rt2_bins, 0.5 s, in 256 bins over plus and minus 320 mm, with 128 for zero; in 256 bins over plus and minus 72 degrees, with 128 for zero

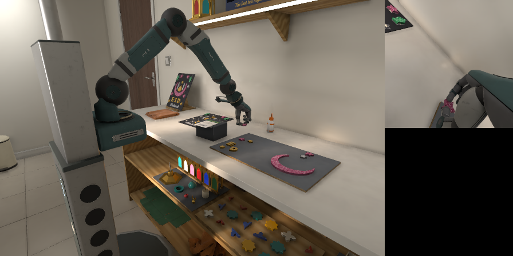R 646 -173 51, -2 -13 -99, 99 -13 -1, 6, tips 17 29 107, 19 57 109, 6 44 67. Base. Camera -206 -765 379, 61 72 -32, 76 -65 -2

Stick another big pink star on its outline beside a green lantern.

0 151 176 128 129 127 147 247 128 128 128 128 128 128 128 128 128 128 128 128
